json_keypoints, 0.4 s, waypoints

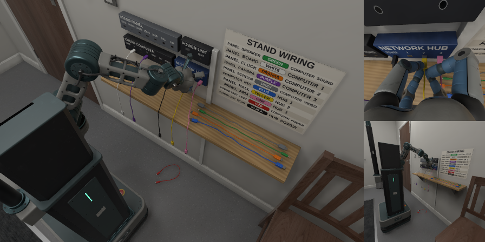R -242 -618 927, 13 -70 -70, -70 44 -57, 8, tips 0 -13 158, 21 0 124, 0 14 160, -14 0 160. Base. Camera -701 50 1693, 36 -49 -80, -80 -60 0
{"arm": {"points": [-257.6, -534.0, 1010.9, -232.1, -624.5, 935.0, -251.7, -612.2, 918.9], "thumb": [0.0, -13.1, 158.4], "index": [20.7, 0.0, 124.4], "middle": [0.0, 14.1, 160.3], "ring": [-14.4, 0.0, 159.8]}, "base": [0.0, 0.0, 0.000]}

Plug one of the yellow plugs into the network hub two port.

{"arm": {"points": [-255.9, -547.2, 1009.9, -233.2, -636.2, 932.1, -247.1, -627.5, 920.6], "thumb": [0.0, -12.8, 158.3], "index": [20.8, 0.0, 124.5], "middle": [0.0, 6.8, 157.3], "ring": [-6.0, 0.0, 156.1]}}
